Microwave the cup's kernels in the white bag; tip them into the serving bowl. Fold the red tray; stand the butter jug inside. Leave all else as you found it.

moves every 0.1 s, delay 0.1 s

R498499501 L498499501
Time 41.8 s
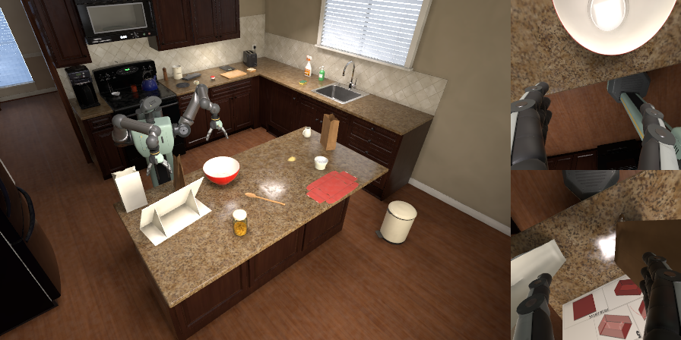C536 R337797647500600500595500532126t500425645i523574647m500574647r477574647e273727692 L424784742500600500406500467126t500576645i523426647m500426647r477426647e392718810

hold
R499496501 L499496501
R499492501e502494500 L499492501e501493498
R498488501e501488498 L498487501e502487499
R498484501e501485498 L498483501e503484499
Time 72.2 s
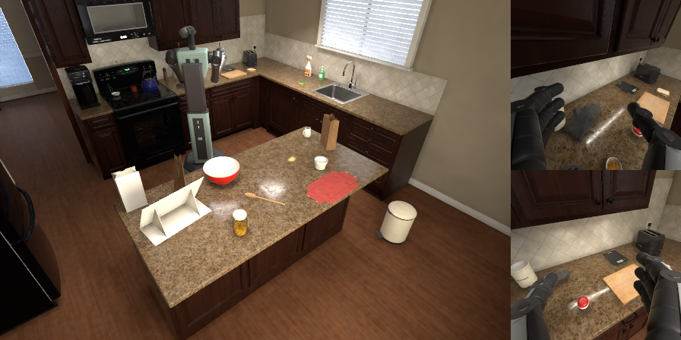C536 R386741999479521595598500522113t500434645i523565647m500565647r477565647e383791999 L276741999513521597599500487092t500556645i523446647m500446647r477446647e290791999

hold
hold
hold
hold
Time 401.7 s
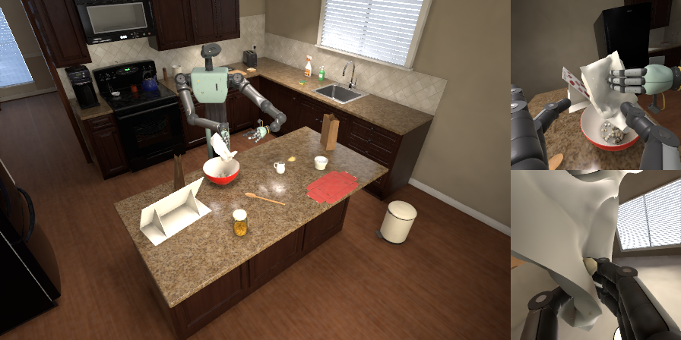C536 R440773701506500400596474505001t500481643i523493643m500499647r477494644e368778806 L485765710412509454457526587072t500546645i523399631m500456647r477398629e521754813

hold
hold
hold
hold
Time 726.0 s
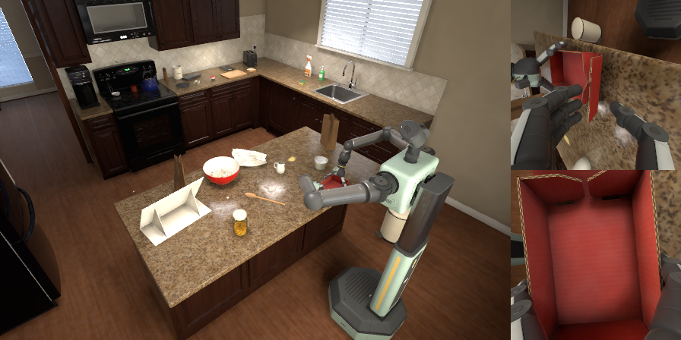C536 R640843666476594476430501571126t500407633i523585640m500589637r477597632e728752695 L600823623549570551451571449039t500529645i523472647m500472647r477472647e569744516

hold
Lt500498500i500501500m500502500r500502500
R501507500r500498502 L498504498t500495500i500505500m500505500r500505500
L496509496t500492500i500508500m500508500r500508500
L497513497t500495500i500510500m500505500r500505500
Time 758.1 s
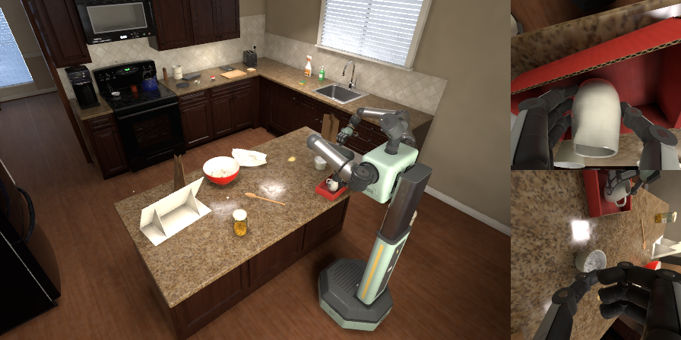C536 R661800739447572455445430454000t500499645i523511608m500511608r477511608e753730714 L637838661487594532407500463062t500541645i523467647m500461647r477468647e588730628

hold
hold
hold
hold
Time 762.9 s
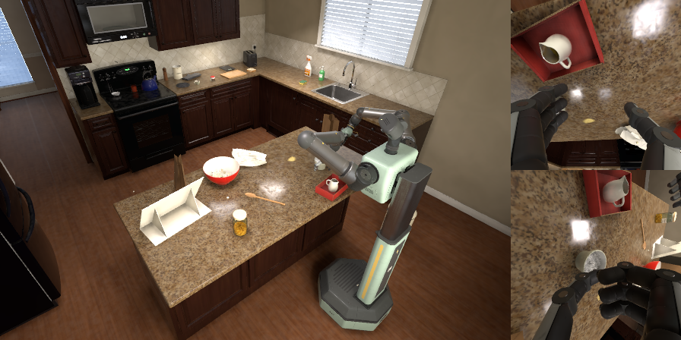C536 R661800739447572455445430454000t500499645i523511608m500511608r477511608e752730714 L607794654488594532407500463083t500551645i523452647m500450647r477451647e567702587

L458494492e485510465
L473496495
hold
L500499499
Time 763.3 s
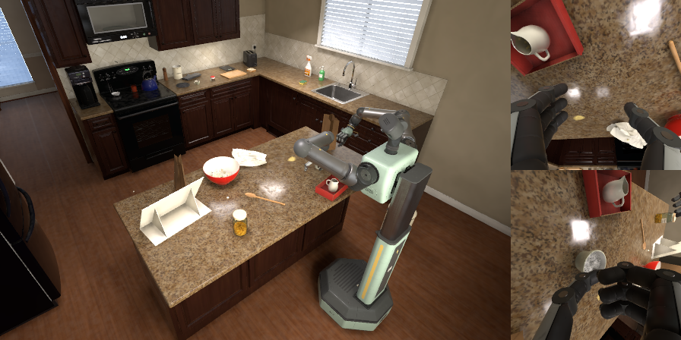C536 R661800739447572455445430454000t500499645i523511608m500511608r477511608e753730714 L593793651488594532407501463083t500551645i523452647m500450647r477451647e560705572

hold
hold
hold
Rt500497501i500501504m500501504r500501504
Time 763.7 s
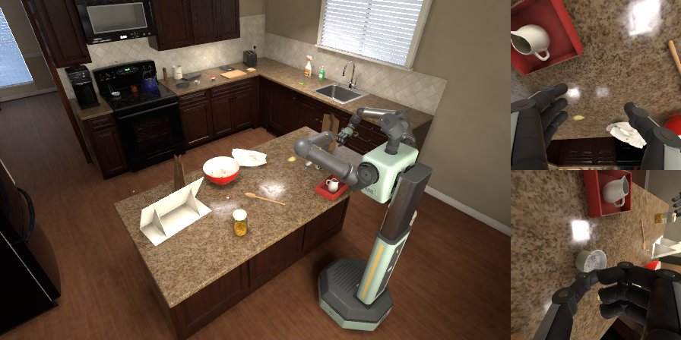C536 R661800739447572455445430454000t500499645i523511608m500511608r477511608e753730714 L593792651487594532407500463083t500551645i523452647m500450647r477451647e560705572

Rt500479506i500509521m500509521r500509521
Rt500452507i500533537m500533537r500533537
Rt500436501i500550533m500549533r500550533
Ri500551516m500551516r500552516
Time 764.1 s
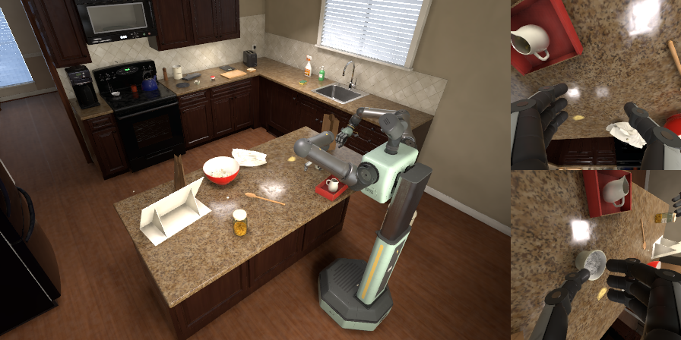C536 R661800739447572455445430454041t500472653i523531639m500531639r477531639e753730714 L593792651487594532407500463083t500551645i523452647m500450647r477451647e560705572

Rt500463491i500532502
Ri500515498r500515498
Rm500505499
hold
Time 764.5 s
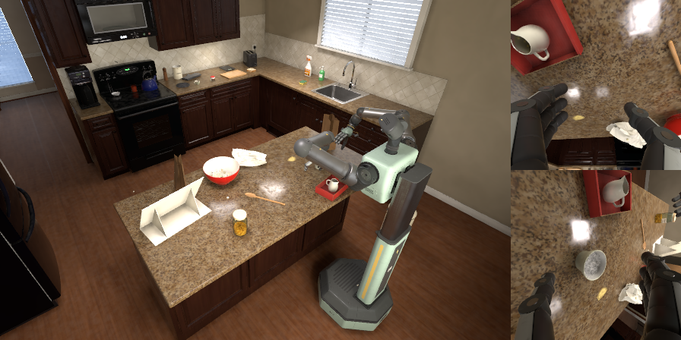C536 R661800739447572455445430454126t500428646i523573647m500572647r477573647e753730714 L593792651487594532407500463083t500551645i523452647m500450647r477451647e560705572

hold
hold
hold
Rt500499500
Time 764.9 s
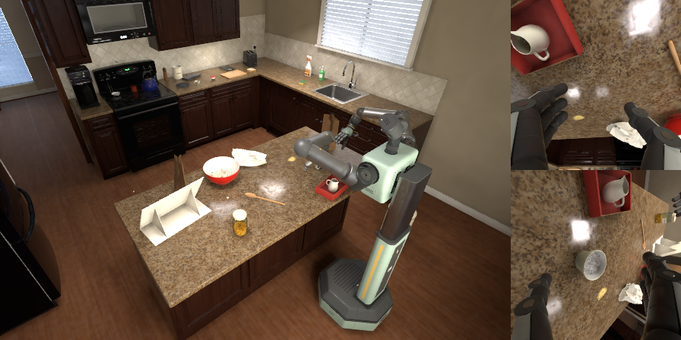C536 R661800739447572455445430454126t500425645i523574647m500574647r477574647e753730714 L593792651487594532407500463083t500551645i523452647m500450647r477451647e560705572

hold
hold
hold
hold
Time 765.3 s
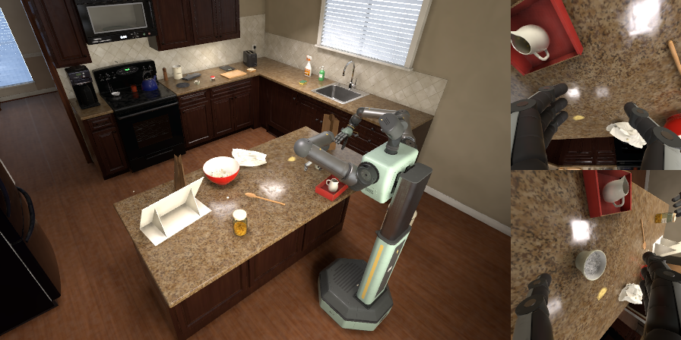C536 R661800739447572455445430454126t500424645i523574647m500574647r477574647e753730714 L593793651487594532407500463083t500551645i523452647m500450647r477451647e560705572

hold
hold
hold
hold
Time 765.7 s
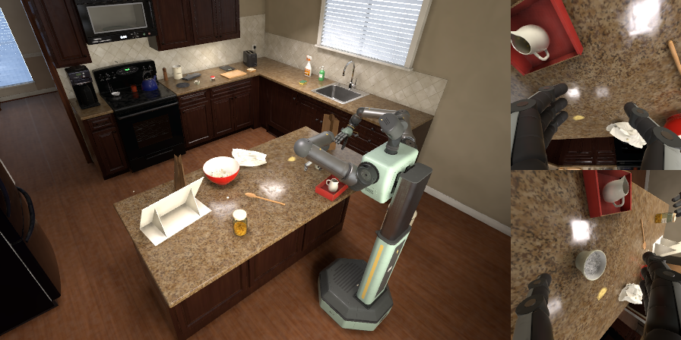C536 R661800739447572455445430454126t500424645i523574647m500574647r477574647e753730714 L593792651487594532407500463083t500551645i523452647m500450647r477451647e560705572

done
